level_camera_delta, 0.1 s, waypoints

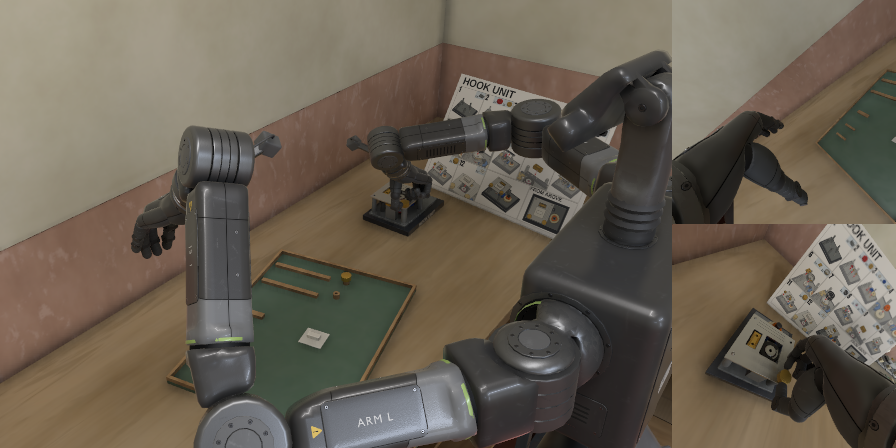R 153 780 1259, 0 100 0, 66 0 75, 12, tips 17 28 107, 18 66 108, 7 43 72, -10 40 65, -21 39 58. L -209 520 706, 0 100 0, 78 0 -63, 96, tips 15 12 123, 21 -106 124, 4 -106 125, -13 -107 122, -28 -104 102. Base. Camera 845, -1 55 84, 100 1 0

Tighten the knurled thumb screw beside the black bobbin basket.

R500480500500500500502t500500499i500502500m500500500l500500500 L500500501500500500500 B500500500
